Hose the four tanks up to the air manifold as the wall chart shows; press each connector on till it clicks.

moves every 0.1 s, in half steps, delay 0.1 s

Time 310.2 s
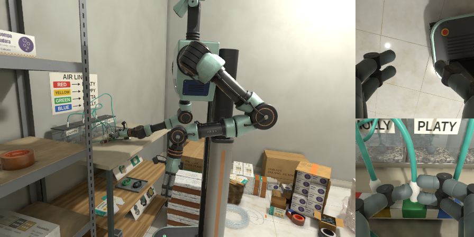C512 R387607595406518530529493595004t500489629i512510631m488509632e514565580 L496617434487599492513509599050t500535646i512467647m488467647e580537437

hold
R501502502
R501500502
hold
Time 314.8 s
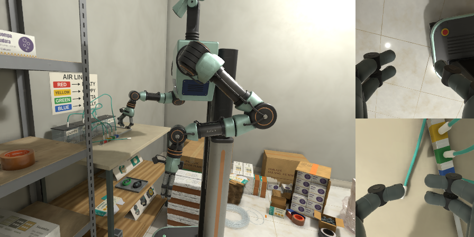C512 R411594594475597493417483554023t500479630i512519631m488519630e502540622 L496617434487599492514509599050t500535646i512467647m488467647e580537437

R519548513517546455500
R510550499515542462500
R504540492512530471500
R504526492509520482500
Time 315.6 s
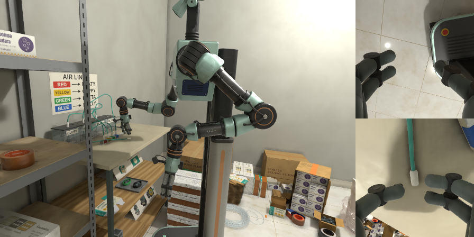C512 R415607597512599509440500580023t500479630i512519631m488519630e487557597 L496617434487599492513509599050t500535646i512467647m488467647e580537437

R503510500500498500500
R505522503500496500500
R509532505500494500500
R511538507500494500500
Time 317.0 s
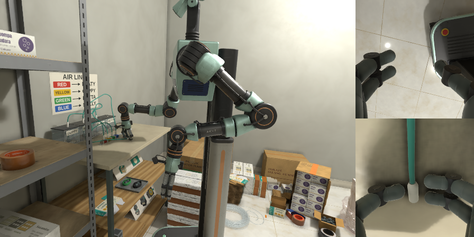C512 R417617598511599511436499577022t500480630i512519629m488519630e489559595 L496617434487599492514509599050t500535646i512467647m488467647e580537437

Rt500504500
Rt500504500i500497501m500495500
Ri500497501m500495500
Rt500503500i500497501m500495500
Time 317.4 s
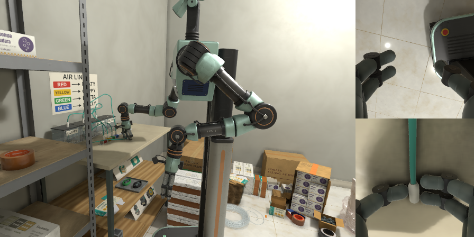C512 R417618598511599510436499577012t500485629i512514629m488513630e489559595 L496617434487599492513509599050t500535646i512467647m488467647e580537437

Rt500503500i500497502m500495500
Rt500498500i500497502m500501500
Rt500499500i500501501m500499499
Rt500507496i500496498m500493496
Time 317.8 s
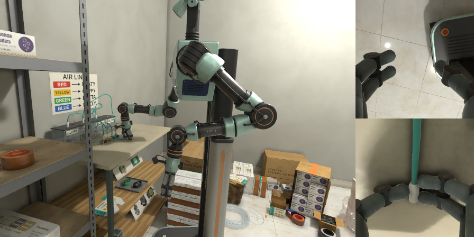C512 R416617598511599511436499577009t500485630i512511630m488511631e489559595 L496617434487599492513509599050t500535646i512467647m488467647e580537437

Rt500516491i500491495m500487493
Rt500520486i500486492m500484490
Rt500519487i500486492m500484490
Rm500483490
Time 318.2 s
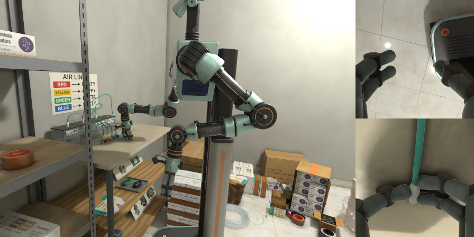C512 R417618598511599510436499577005t500488628i512511628m488509630e489559595 L496617434487599492513509599050t500535646i512467647m488467647e580537437

Ri500485493
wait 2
R501474504486504502500
R499448508474508503500
R498426525470512507500t500517488i500486492m500484490
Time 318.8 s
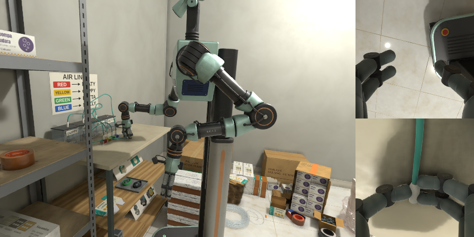C512 R416614599511599504437504578004t500488628i512510629m488509630e489557598 L496617434487599492514509599050t500535646i512467647m488467647e580537437

R498420538468514509500t500519486i500484491m500482489
R496424551471518509500
R486430558473524512500
R465438558470528523500
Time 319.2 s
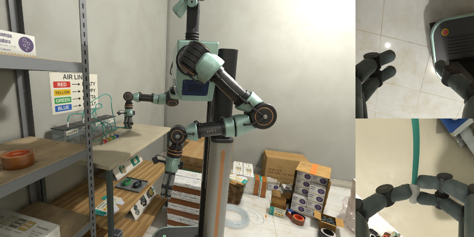C512 R415598607503598481446517583004t500488628i512510630m488509630e492542619 L496617434487599492513509599050t500535646i512467647m488467647e580537437

R444444552467530535500
R428458539469530547500
R417466528473530554500
R418472527481530558500
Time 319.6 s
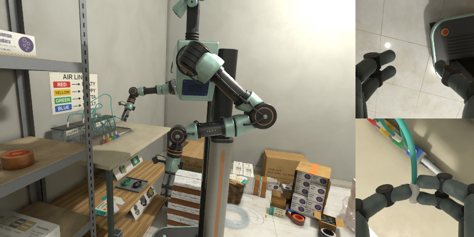C512 R401588617470588462459524588004t500488628i512510630m488509630e496522633 L496617434487599492513509599050t500535646i512467647m488467647e580537437

R420474533489530561500
R430474541497532562500
R442474549506534560500
R456474550512536555500
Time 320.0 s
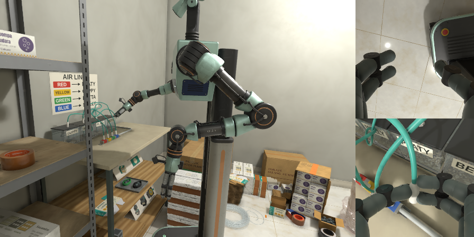C512 R383581626427561469472514595004t500488628i512510630m488509630e500519635 L496617434487599492514509599050t500535646i512467647m488467647e580537437

R468476545516534547500
R483484530513526531500
R494492515507516515500
R497492505503510510500t500518488i500485492m500483490
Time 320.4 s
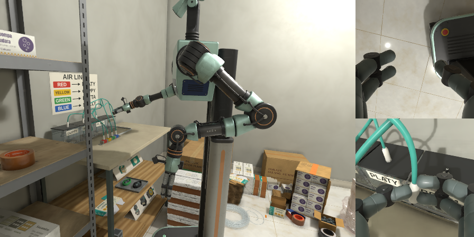C512 R377577635409540492491499600004t500488628i512510630m488509630e504523634 L496617434487599492513509599050t500535646i512467647m488467647e580537437

R497490503503508510500t500515490i500488493m500486492
R500492506505510509500t500514492i500489494
R499496508504510507500t500514491m500486492
R498496507502510506500
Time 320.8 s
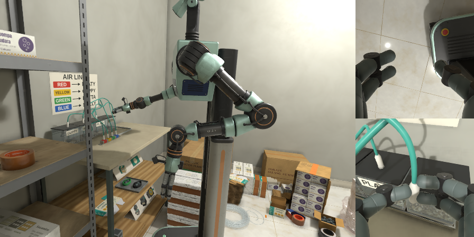C512 R377576637406533499498496600004t500488629i512510630m488509631e505525633 L496617434487599492514509599050t500535646i512467647m488467647e580537437

R495492509505516509500
R493490516509530514500
R487492524511542517500t500516490i500488493
R468498527510542512500t500517488i500486492m500484490
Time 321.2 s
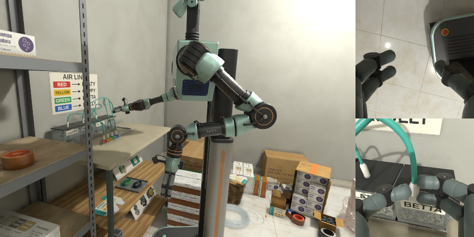C512 R375574641405525517515492598004t500488629i512510630m488509631e505530630 L496617434487599492513510599050t500535646i512467647m488467647e580537437

R451504526507536505500t500519486i500485491m500482489
R444508521504524499500t500520485i500484490m500481488
R452508517503514495500
R465506514t500518487i500485491m500483489
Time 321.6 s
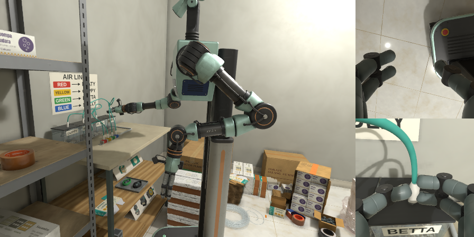C512 R365576647410521539537488592004t500488629i512510630m488509631e496545616 L496617434487599492514509599050t500535646i512467647m488467647e580537437

R478502508500502497500t500519487m500482489
Rt500516489i500487493m500485491
R500496500t500515491i500489494m500486492
hold
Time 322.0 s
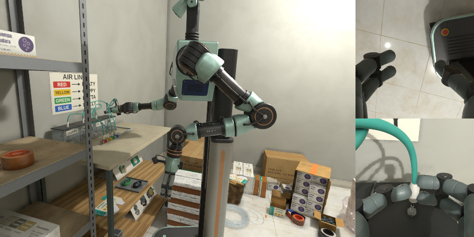C512 R360577649412523541539487591004t500488629i512510630m488509631e489547612 L496617434487599492513509599050t500535646i512467647m488467647e580537437

Rt500515490
hold
hold
R503496497
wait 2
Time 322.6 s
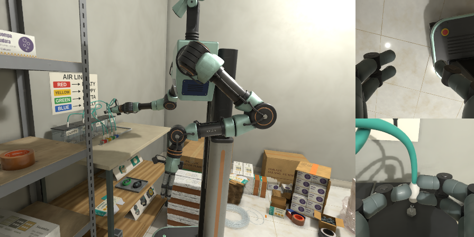C512 R361577649412523541539487591004t500488629i512510630m488509631e489547613 L496617434487599492513509599050t500535646i512467647m488467647e580537437

hold
hold
hold
hold
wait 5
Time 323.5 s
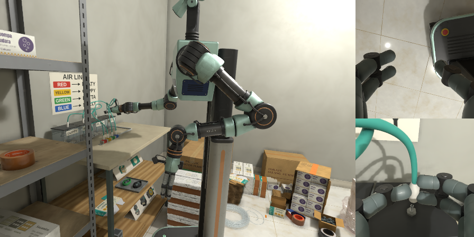C512 R361576649412523541539487591004t500488629i512510630m488509631e489547613 L496617434487599492513509599050t500535646i512467647m488467647e580537437

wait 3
R503500497497502500500
R503504497
R505508496497500500500
R503508497496500501500
R503510497
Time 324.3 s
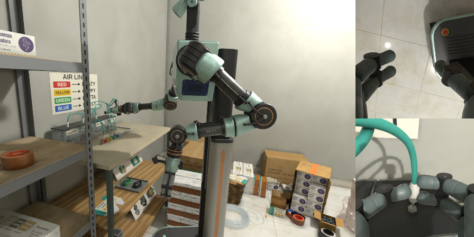C512 R361578649412524541539489591004t500488629i512510630m488509631e489548612 L496617434487599492513509599050t500535646i512467647m488467647e580537437

R502512499
R502510499
R502508499
Rt500517488i500487492m500484490
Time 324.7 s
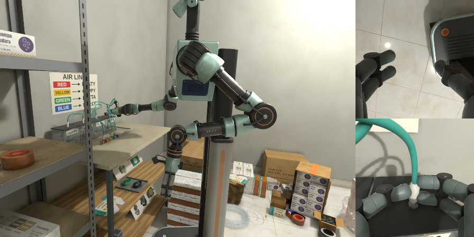C512 R361580649412524541540490591004t500488629i512510630m488509632e489548611 L496617434487599492513509599050t500535646i512467647m488467647e580537437

Rt500519487i500485491m500483489
Rt500520485i500484490m500481487
hold
R502504499
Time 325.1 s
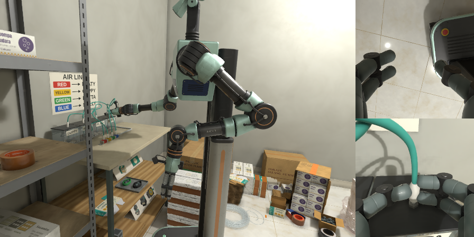C512 R361580649412523541540490591004t500488629i512510630m488509632e489549611 L496617434487599492513509599050t500535646i512467647m488467647e580537437

R502510499
R502516499
R502520499
R503524497
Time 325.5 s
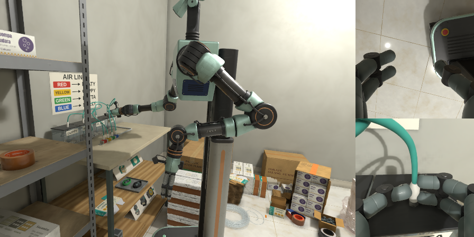C512 R361581648412523541540490591004t500489629i512510630m488509632e488549610 L496617434487599492513509599050t500535646i512467647m488467647e580537437

R503528500
R503532500
R504526499
hold
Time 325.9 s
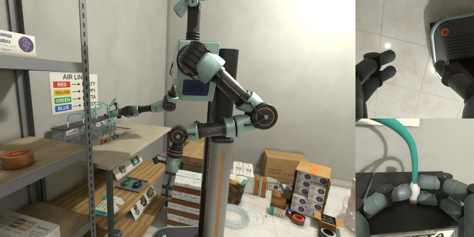C512 R361583648411522541539490591004t500489629i512510630m488509632e487549609 L496617433487599492513509599050t500535646i512467647m488467647e580536437

R504518499
R504512499
R503508500
R503504497
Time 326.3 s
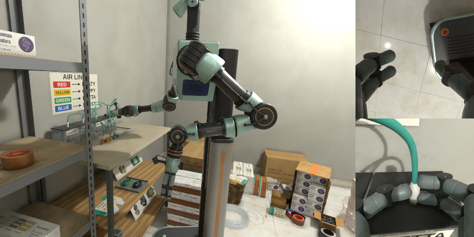C512 R361583648412523541539490591004t500489629i512510630m488509632e488549609 L496617434487599492513509599050t500535646i512467647m488467647e580537437

R503502497
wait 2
R503500497
R502498499
hold
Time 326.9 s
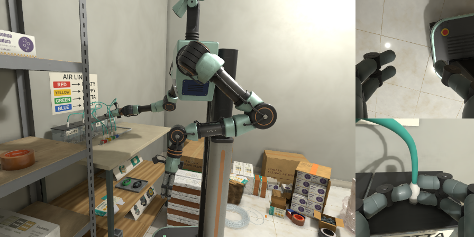C512 R361583648412524541540490591004t500489629i512510630m488509632e488549610 L496617434487599492513509599050t500535646i512467647m488467647e580537437

hold
Rt500514490i500489493m500487491
Rt500502497i500500498m500500496
Rt500493500i500508500m500509499
Rt500491501i500509501m500510500
Rt500491501i500509501m500509501
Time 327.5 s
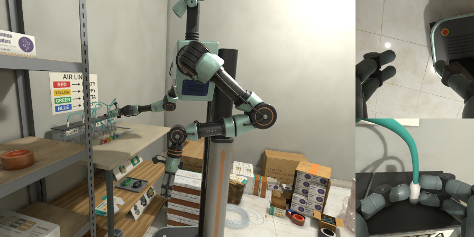C512 R361583648412524541540490591012t500485629i512514630m488514630e488549610 L496617434487599492513509599050t500535646i512467647m488467647e580537437

Rt500496500i500504500m500504500
Rt500499500i500501500m500501500
Rt500501500i500499500
R502498499
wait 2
R515496493
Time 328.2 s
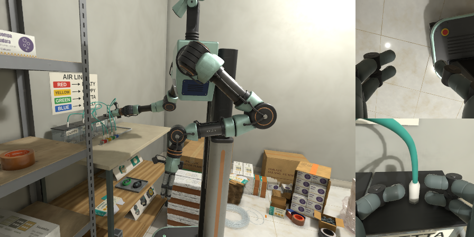C512 R361583649412524541540490591022t500480629i512519630m488519631e488549610 L496617434487599492514509599050t500535646i512467647m488467647e580537437

R531494484
R556492474
R575490465
R587490461
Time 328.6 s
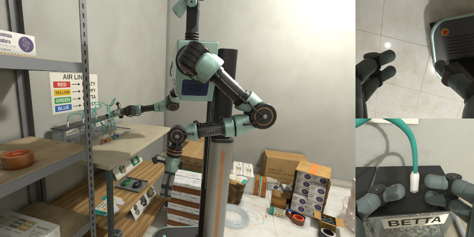C512 R368582645412524541540490591022t500480629i512519630m488519631e496548613 L496617434487599492514509599050t500535646i512467647m488467647e580537437

R592490457
R596490453
R594488453
R592490454
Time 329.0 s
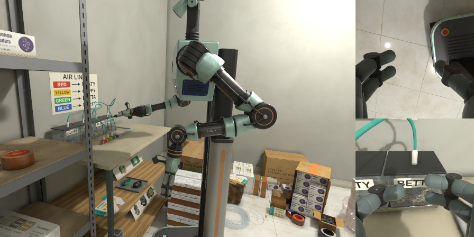C512 R388581636412524541540490591022t500480629i512519630m488519631e514540622 L496617434487599492513509599050t500535646i512467647m488467647e580537437

R595490454502502499500
R593490456
R593490456500502497500
R592492457498504494500
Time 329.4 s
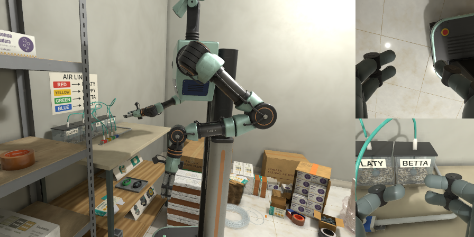C512 R409579626412525542540489591022t500480629i512519630m488519631e525527629 L496617434487599492513509599050t500535646i512467647m488467647e580537437

R586494459495506491500
R573496462494506490500
R555496469495506488500
R537498482495504491500
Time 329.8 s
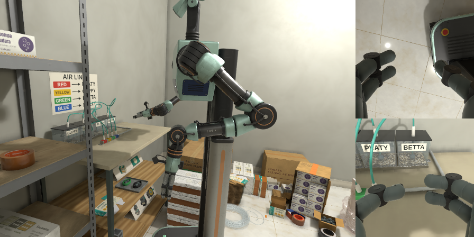C512 R428578617416531543543490590022t500480629i512519630m488519631e529516633 L496617434487599492513509599050t500535646i512467647m488467647e580537437

R519500489498502494500
R508500494
hold
R500498500500500500500
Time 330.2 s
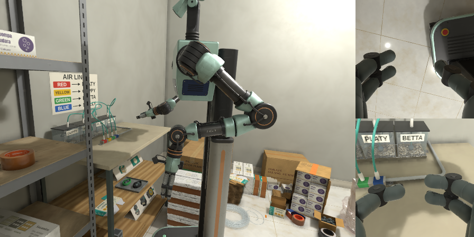C512 R433578614418537544544490589022t500480629i512519630m488519631e529513634 L496617434487599492513509599050t500535646i512467647m488467647e580537437

hold
hold
hold
hold
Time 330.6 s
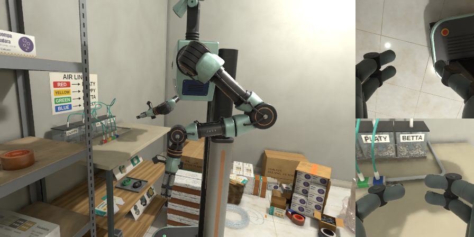C512 R433578614418537544544490589022t500480629i512519630m488519631e529513634 L496617434487599492513509599050t500535646i512467647m488467647e580537437

R499500498
hold
hold
R499498498
hold
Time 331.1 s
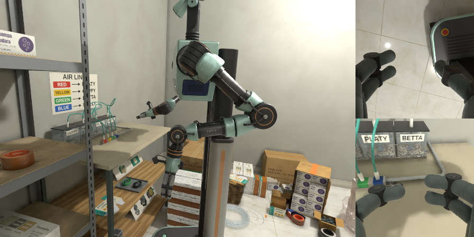C512 R433578614418537544544490589022t500480629i512519630m488519631e529513634 L496617434487599492513509599050t500535646i512467647m488467647e580537437

hold
hold
hold
hold
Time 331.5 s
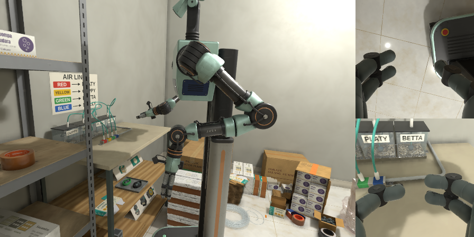C512 R433578614418537544544490589022t500480629i512519630m488519631e529513634 L496617434487599492513509599050t500535646i512467647m488467647e580537437

hold
hold
hold
hold
